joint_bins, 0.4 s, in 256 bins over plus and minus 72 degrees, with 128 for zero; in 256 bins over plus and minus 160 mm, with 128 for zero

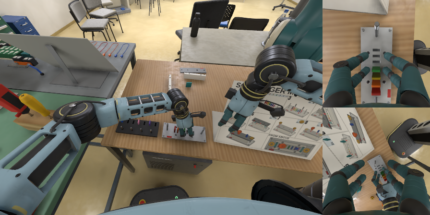R joints 77 85 -66 137 -83 98 97, 328 -284 210, 0 0 -100, -72 69 0, 48, tips 19 -32 131, 19 32 131, -19 32 131, -19 -32 131. L joints 72 -4 -94 73 -98 64 -118, 390 -179 44, -9 -34 -94, -97 26 0, 31, tips 19 24 131, 19 -24 131, -19 -22 130, -19 23 130. Torso joints 648. Base. Camera 127 -12 590, 60 -8 -79, -13 -99 0

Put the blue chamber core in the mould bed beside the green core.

128 128 128 128 128 128 128 110 128 128 128 128 128 128 128 128 128 128 128 128 130 129 129 130 129 130 129 71 128 128 128 128 128 128 128 128 128 128 128 128 128 128 128 128
